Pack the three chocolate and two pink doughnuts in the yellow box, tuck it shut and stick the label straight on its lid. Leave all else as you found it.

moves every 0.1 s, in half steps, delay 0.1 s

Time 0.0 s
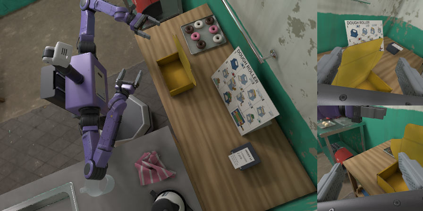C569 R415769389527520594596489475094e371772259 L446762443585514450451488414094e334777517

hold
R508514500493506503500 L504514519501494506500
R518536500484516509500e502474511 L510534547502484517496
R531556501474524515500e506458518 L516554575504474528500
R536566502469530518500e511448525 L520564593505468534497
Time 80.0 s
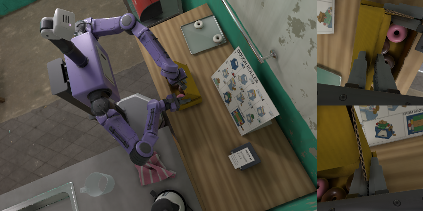C569 R488823363589533530531502405007e433758277 L480804381523597509410525465019e418743443

L509510504509500477492
L505510503506500483500
hold
L502508500501498496494
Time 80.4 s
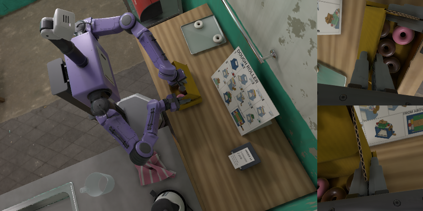C569 R488823363589534530532502405007e433758277 L481804381533594512412535467013e417742444

hold
L500510500500498500505
L500510500498498502500
hold
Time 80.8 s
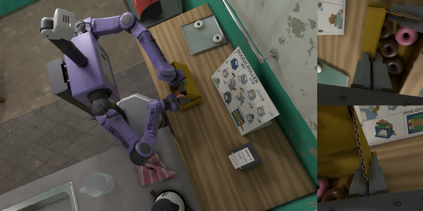C569 R488823363589535530532502405007e433757277 L481804381535593513413537467014e417742444

hold
R500500500500500500500 L500500500500500500500
hold
hold
hold
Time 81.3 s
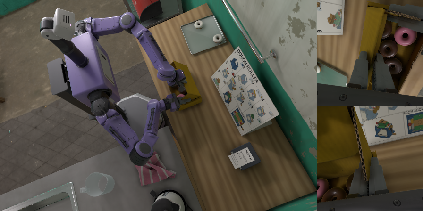C569 R488823363589535530532502405006e433757277 L481805381535593513413537467014e417742444

hold
L500502502500498500500
L500506502
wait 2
L502506502500498502500
R500500500500500500516
hold
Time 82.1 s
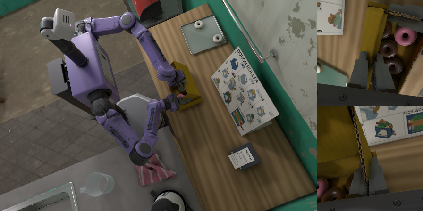C569 R488823363589534530532502405006e433757277 L481805381535593513413537467014e417742444

hold
hold
R498500500
R464498486
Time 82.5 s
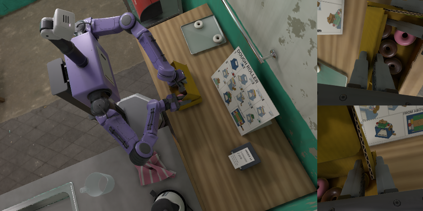C569 R487823363589534530532502405022e433757277 L481805381534593513413537466014e417742444

R426494467
R422488437502510500500 L502504502500500500500
R449478410500520500500
R497474395498528500500 L502504502500502500500
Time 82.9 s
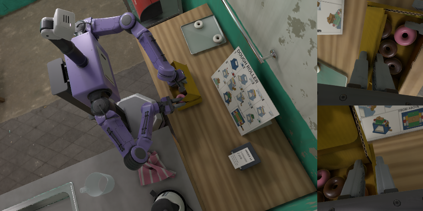C569 R477821355590535527528502404022e422758269 L481805381534593513413537467014e417742444

R533472393494528499511 L503504503500502500500
R563474412484516496500 L503504503500504500500
R584476439474502496513 L503506503500504498500
R596480467466488496500 L494512499505502489500
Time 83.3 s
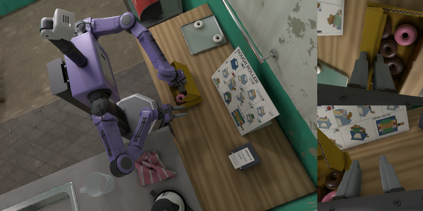C569 R482818341592535516518498402043e410758263 L481805381535593513413537468014e418742444

R604482485460480495511 L483522494510502476500
R606484493458474496500 L471532491514500466500
R601484496458474496500 L468536489515500460500
R577488497470480497500 L467540490516500458500
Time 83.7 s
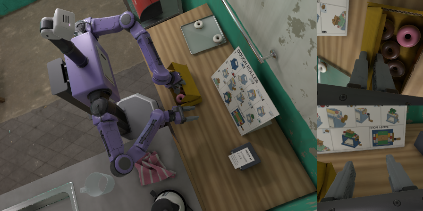C569 R500815338591537518529474408055e412757264 L478808380549586517419552471014e417741445

R545492500482488498500 L469542491516500458500e499508475
L471544491516502456500e501520469
L473546492516500458500e501534467
L475546492516500456500e499538459
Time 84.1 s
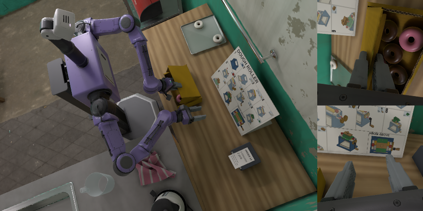C569 R506814338591537520534466412055e414756264 L473814378567570524434571476014e417742440

L477548493516500458500e500558463
Re502498500 L481548494516500456500e498588471
L483548494515500460503e496616489
L485538494506500483500e496612509
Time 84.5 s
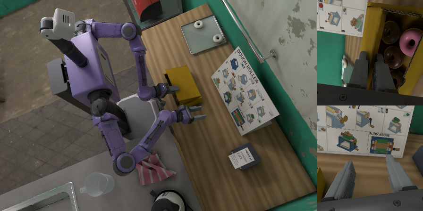C569 R506813338591537520534466412055e414756264 L470820377580553529450585482014e417749436

L487526495496500509506e496588534
L489514495489500532500e498556547
L490510498484502544508
L488508497483502547500
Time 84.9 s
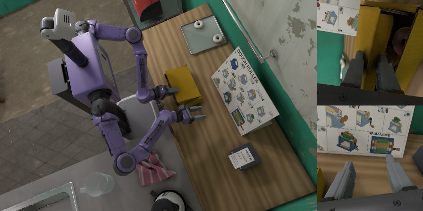C569 R506814338591537520534466412055e414756264 L468824376576559527445581480034e417765441

L488506497483500549510
L486506497483500549500
L485506494483500547507
L485504494483500545500
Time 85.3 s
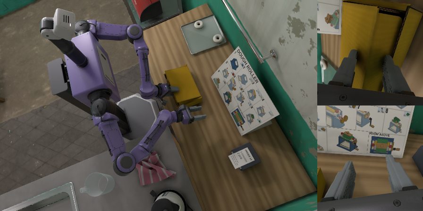C569 R506814338591537520534466412055e414756264 L466825376558579521426562474052e417768446

L483504494484500542500
L485516494489500530500
L486530497
L488544497
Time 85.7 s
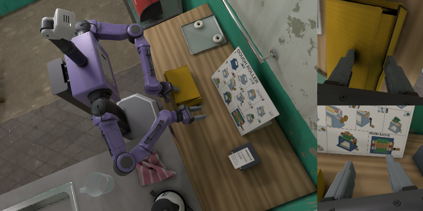C569 R506814338591537520534466412055e414756264 L464826375543589515416546470052e416770447

L490546498
L494540499
L496532499
L498524500
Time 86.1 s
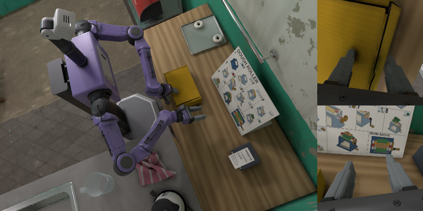C569 R506814338591537520534466412055e414756264 L463832375542590515416545470052e415773446

L498518500
L498512500500500502500
hold
hold
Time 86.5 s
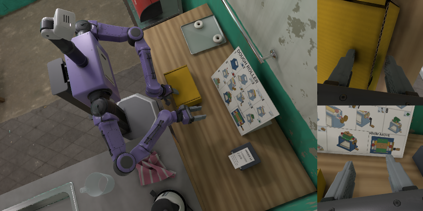C569 R506814338591537520534466412055e414756264 L463835375542590515416544470053e415775446

hold
hold
R508504475488492506500 L500488502
R515506450475482511500 L497472505e502494511
R523508427463474516500 L494444525498500502500e506478536
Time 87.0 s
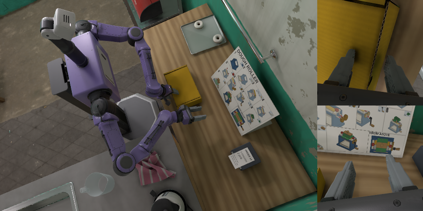C569 R507814335589541521537463415055e411757263 L463834375541590515415544470052e415774446

R522508421461470518500 L489426547495500503495
R523508419461470518500 L494428570484502507500
R524506421460470515500 L500442588475504511495
R527506418460468515500 L511460597464506514500
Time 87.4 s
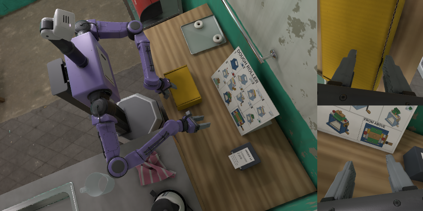C569 R510816322581554524553451431055e404757261 L461823383539592508414540468042e415771459

R527506416458468513500 L516470600459508517494
R528506414459468509500 L519476599457508519500
R526504414460468505500 L517476598457508519495e432544608
R526504412461468501500 L517476598457508519500
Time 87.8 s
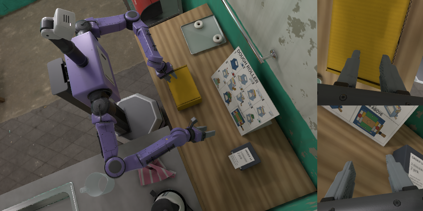C569 R515817309573564524567441454055e403755261 L464819399530594486409523465031e407777479

R528504412463468500500 L517476598457508519495
R530504413464468494500 L519476599457508519500
R530504413465468490500 L518476592459506517500
R533502411467468484500 L513482569469504511500
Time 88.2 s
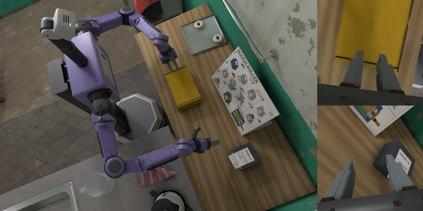C569 R519817297570567524571435475055e404754261 L466815412520592465407508465026e399781489

R533500409468468480500
R534500407468468478500
R534502405468466476500
R534502405468466476500
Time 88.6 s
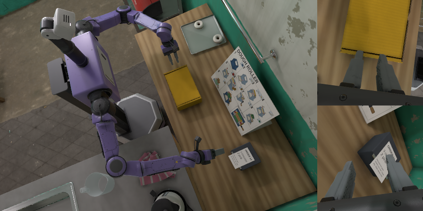C569 R525818281573564525566425503055e405755261 L468813419516588455406500466026e394782494

R533500411469466474500
R525498436478476481500
R514496464486486489500
hold
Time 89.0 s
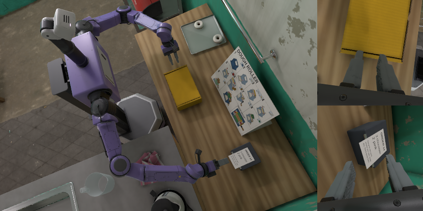C569 R529818269575560528556420521055e409756262 L468814419516588456406500466026e394782494

hold
hold
R500500500
hold
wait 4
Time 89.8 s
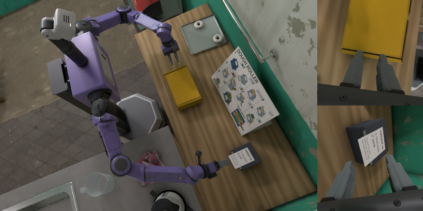C569 R529818269575559528555420523055e409756263 L468814419516588456406500466026e394782494

L498500502
hold
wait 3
R527526506498502498500
R553552512497504495500
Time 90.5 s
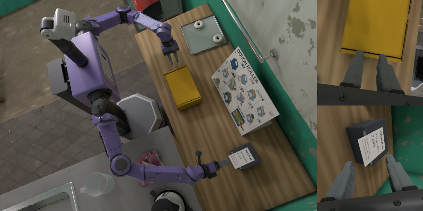C569 R529818269576559528555419523055e410756263 L467814419516588456406500466026e393782494

R574564517e596510547 Le500500500
R578562520e588530553
R565550519e569544547
R545538517
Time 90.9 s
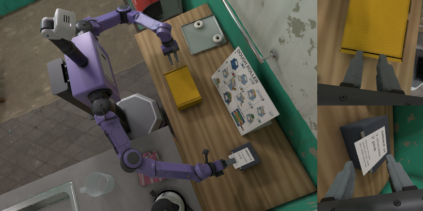C569 R540826271577558526553419524055e421757268 L468814419516588456406500466026e393782494

R524522510
R511510505
hold
hold
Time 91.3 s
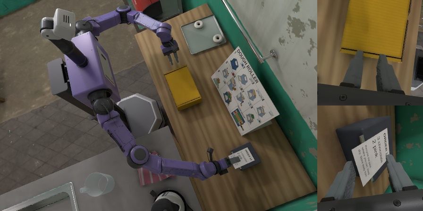C569 R544830273577558526553419523055e428762273 L467814419516588456406500466026e393782494

hold
R500500500500500500460
R500498500500500500460
R500498500500500500460
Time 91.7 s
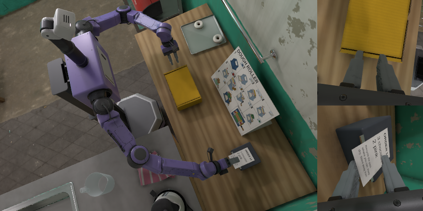C569 R544830272577559526554419523015e427762273 L467813419516588456406500466026e393782494

R505498503
hold
hold
hold
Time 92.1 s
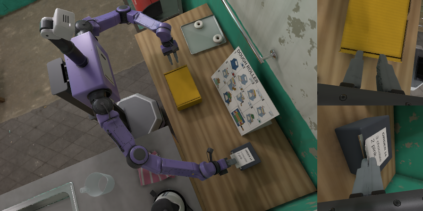C569 R544829272578558526553418523000e427762273 L467813419516588456406500466026e393782494

hold
R503482503
R503454503
R501418506
